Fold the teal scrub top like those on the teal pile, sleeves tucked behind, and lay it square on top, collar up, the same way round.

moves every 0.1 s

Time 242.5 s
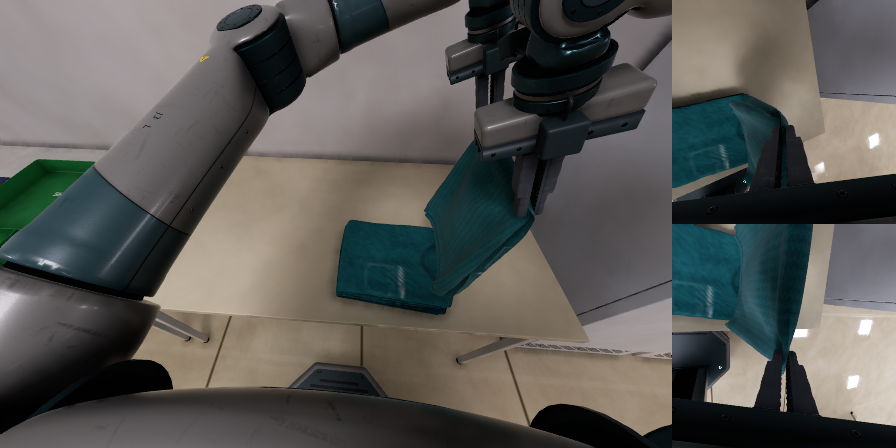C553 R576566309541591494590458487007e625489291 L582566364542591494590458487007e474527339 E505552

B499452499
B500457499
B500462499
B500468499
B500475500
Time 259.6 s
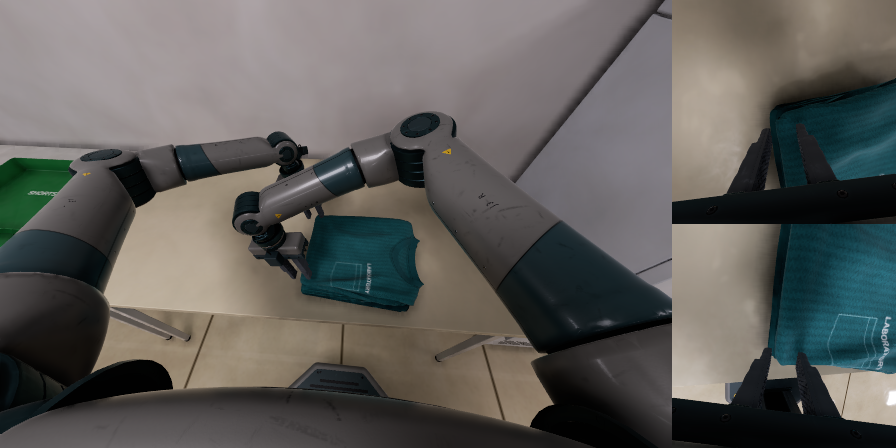C553 R480653322526596496596474487036e540557334 L486652377526596497595474486037e399574332 E505552

R510481498 L497481497500500502500
R512480498500499502508 L497480497500500502508
R514480498500499502500 L496480496500499503500
R516481498501499503508 L495481495500499503507
R518481497501500503500 L495481496500499503500e499486503
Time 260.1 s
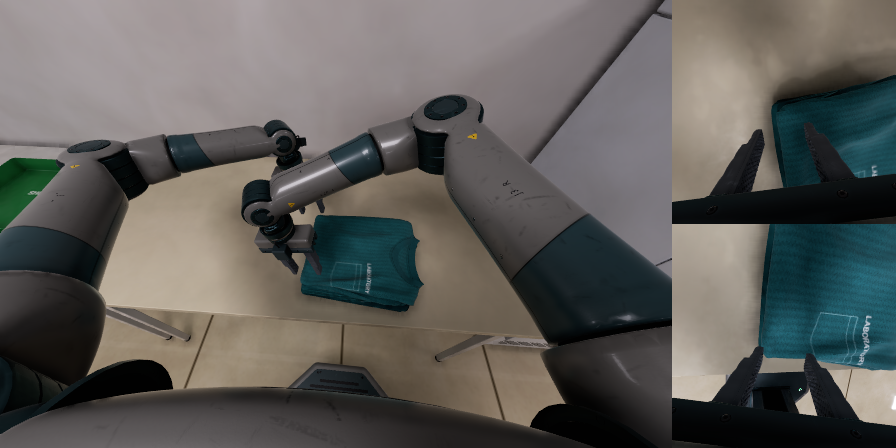C553 R484645322523597497596477487058e548552336 L484645376523597497596477487057e397569333 E505552

R520482497500500503508 L494481495500500503508
R522482496500500503500 L493482495501500504500
R524482497500499503507 L493482494501500504508
R526482496500499503500 L492483493500499504500
R527483497500499504508e536485500 L492482494500499504508
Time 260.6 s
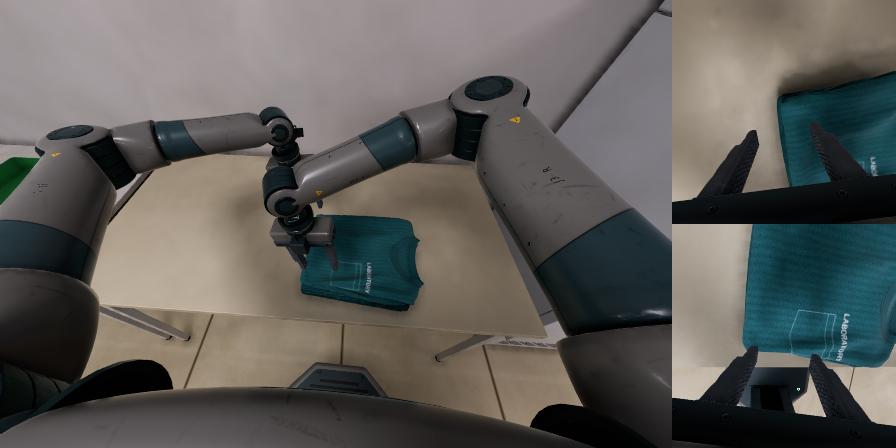C553 R494637321518598498598482488081e560545337 L480637374518598498598482488081e395563333 E505552

R530483496500500504500e537486498 L491483493500499504500
R532484496500500504508 L491483493501500504508
R534484495500500503500 L490484492500500504500
R535483496500499503508 L490483492500500504508
R537484496501499503500 L490484492500499504500
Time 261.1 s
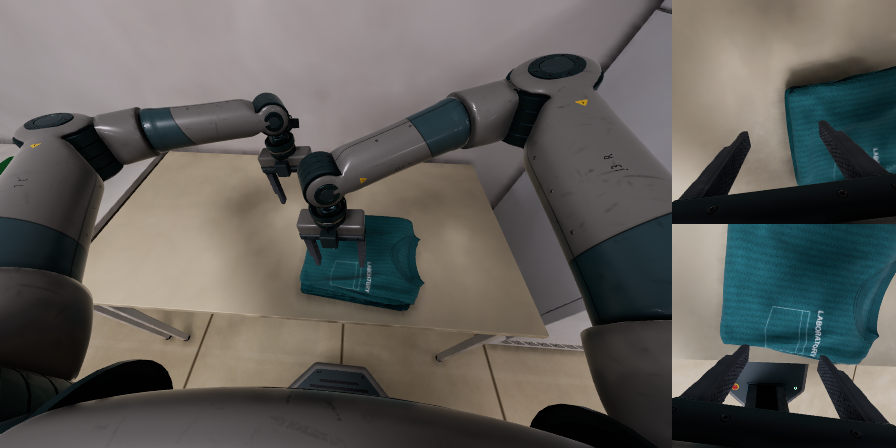C553 R508629320512599499599488489097e578538335 L476629372512599498599488488097e393557333 E505552

R539485495501499504508 L490485491501499504508e497486499
R542486495500500504500 L489485491501499504500e495486498
R544485495500500503507 L488484491500499504507e496488498
R546486495500500503500 L487485490500500504500e494490497
R547486495500499503508 L487485490500500504508e494490497
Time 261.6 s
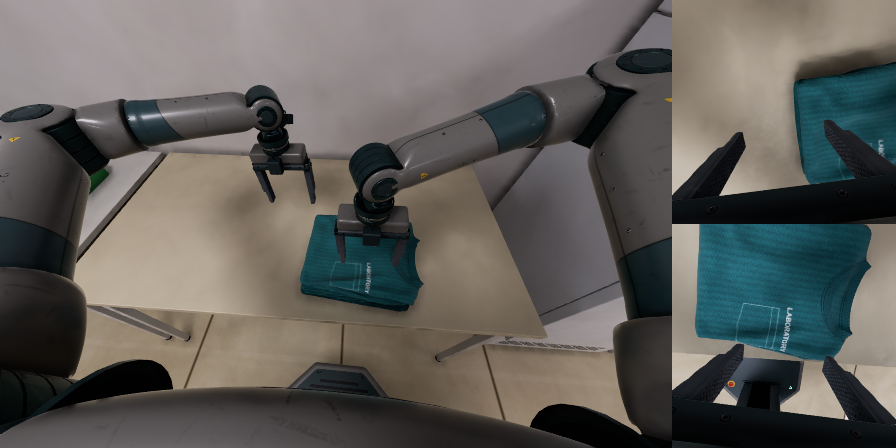C553 R525624319506600499599494489120e600535330 L470624368507600499599493489120e390553331 E505552

R549487494500499503500 L486487489e493492496
R551486494500499503508 L486486489500499503508
R554486494 L486486488500499503500
R555488493500500502500 L485487488500499503500
R556489493e558498455 L486488488500500503500
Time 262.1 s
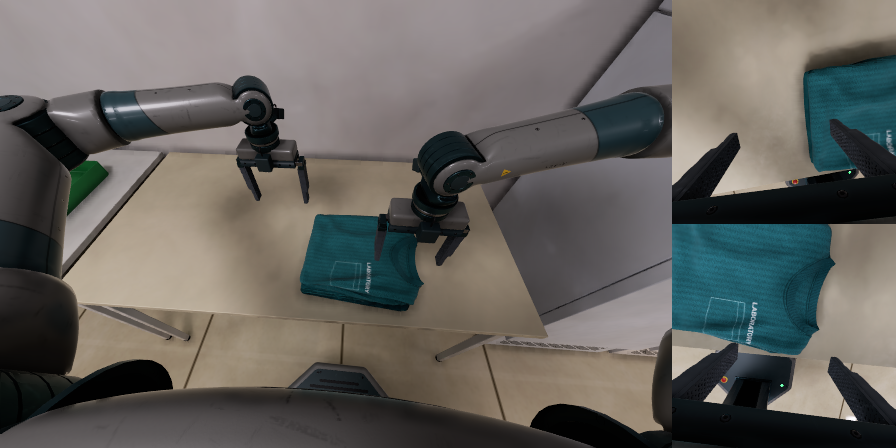C553 R547618317502600500600498490128e626533316 L464618364503600500599497490128e386549329 E505552

R555489494500500501500e557497451 L485489488
R553489494500500501500e550498450 L486489489500500502500
R550490494e545501451 L486490490
R545492494e538503455 L487491491
R541493495500500500500e532504458 L489493491500500501500
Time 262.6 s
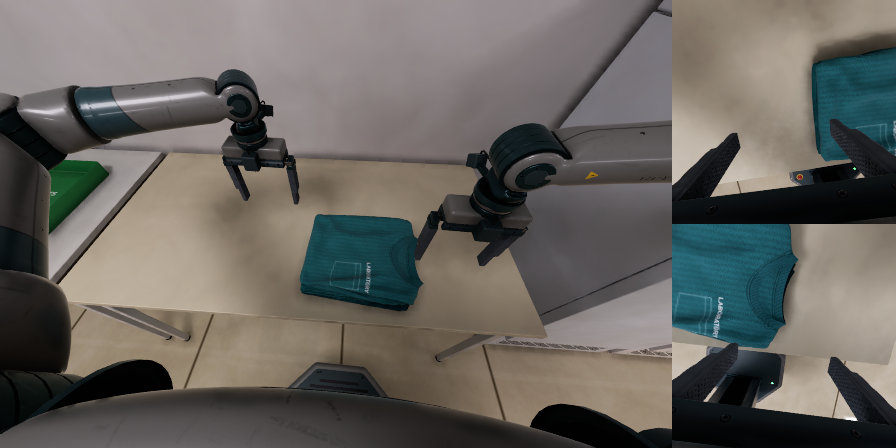C553 R569615315500600500600500490128e648533295 L458614360501600500600499490128e381547326 E505552

R536494496e526504463 L490494492
R531494497 L492495493
R526495497 L493495494
R520497497 L494496495
R514498497 L495497496
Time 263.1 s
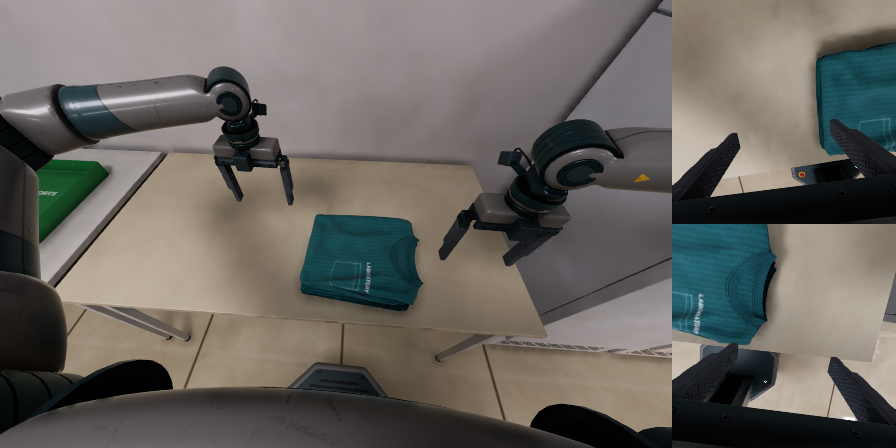C553 R581613314500600500600500490128e657535281 L455613358500600500600500490128e378546323 E505552

R509498498 L497498497
R505498499
hold
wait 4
L499499499
R498500498 L498500499
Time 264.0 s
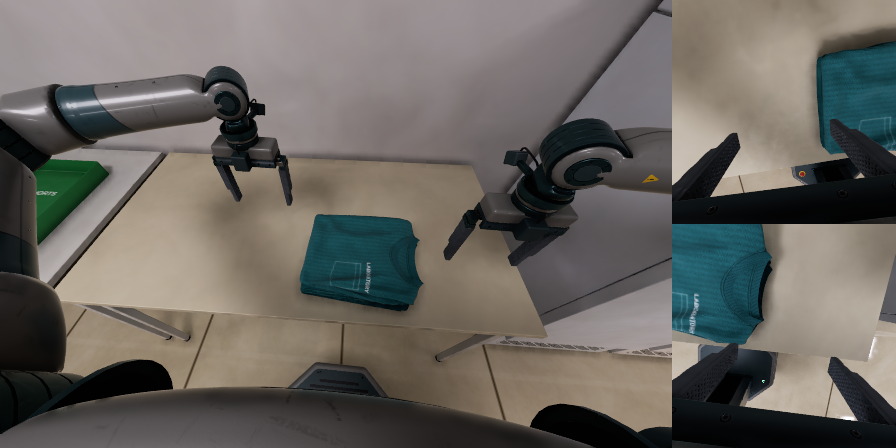C553 R583613314500600500600500490128e659535279 L455613357500600500600500490128e377546323 E505552

hold
hold
hold
R500499499 L500499498
hold
hold
